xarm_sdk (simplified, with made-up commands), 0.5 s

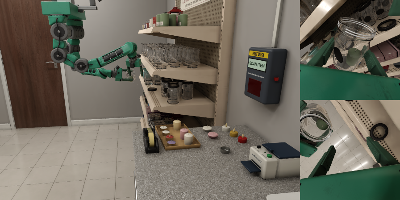R 518 -118 129, 16 40 -90, 92 -40 -1, 92. L 485 6 100, 99 7 -11, -4 -67 -74, 79. Base. Camera 447 -1922 440, 10 95 -28, 99 -10 -1
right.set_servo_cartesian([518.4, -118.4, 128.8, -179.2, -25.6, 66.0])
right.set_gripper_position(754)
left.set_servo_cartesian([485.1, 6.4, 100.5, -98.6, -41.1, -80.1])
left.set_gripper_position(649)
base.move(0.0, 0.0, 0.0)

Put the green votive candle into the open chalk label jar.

right.set_servo_cartesian([547.1, -130.2, 108.4, -180.1, -25.5, 45.0])
left.set_servo_cartesian([475.1, 11.7, 97.2, -105.9, -57.4, -77.5])
left.set_gripper_position(490)
